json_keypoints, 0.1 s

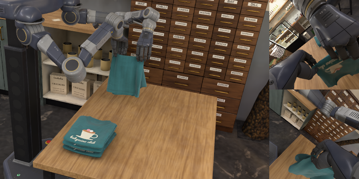R 428 31 1066, 0 2 -100, -4 100 2, 0, tips 15 44 121, 22 59 125, 4 60 124, -13 56 122, -27 58 109. L 560 37 1068, 0 -2 -100, -5 100 -2, 2, tips 16 -42 123, 22 -59 125, 4 -58 125, -12 -53 121, -28 -55 109. Base. Camera 897 -1461 1642, -20 87 -44, 96 27 9
{"right": {"points": [428.0, 28.8, 1185.6, 428.8, 20.9, 1065.5, 427.9, 40.9, 1065.8], "thumb": [15.4, 44.4, 121.1], "index": [21.7, 58.7, 124.6], "middle": [4.1, 59.5, 123.5], "ring": [-12.7, 55.8, 121.5], "little": [-27.5, 57.7, 109.3]}, "left": {"points": [559.7, 38.5, 1187.9, 559.4, 47.7, 1067.8, 560.4, 25.5, 1068.1], "thumb": [16.3, -41.5, 122.6], "index": [21.7, -59.3, 125.5], "middle": [4.0, -58.3, 125.2], "ring": [-12.3, -53.2, 121.4], "little": [-27.9, -54.6, 109.4]}, "base": [0.0, 0.0, 0.000]}

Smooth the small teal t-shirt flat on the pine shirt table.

{"right": {"points": [417.4, 28.7, 1187.2, 418.2, 20.8, 1067.0, 417.4, 40.8, 1067.4], "thumb": [17.3, 56.9, 115.4], "index": [20.7, 48.1, 120.7], "middle": [4.2, 57.7, 122.7], "little": [-27.4, 57.7, 109.3]}, "left": {"points": [550.0, 37.1, 1188.4, 549.6, 45.1, 1068.2, 550.4, 25.2, 1068.5], "thumb": [17.0, -58.3, 115.5], "index": [20.5, -45.8, 120.5], "middle": [4.3, -52.6, 122.9], "ring": [-12.3, -54.0, 121.3], "little": [-27.8, -54.6, 109.4]}, "base": [0.0, 0.1, 0.000]}
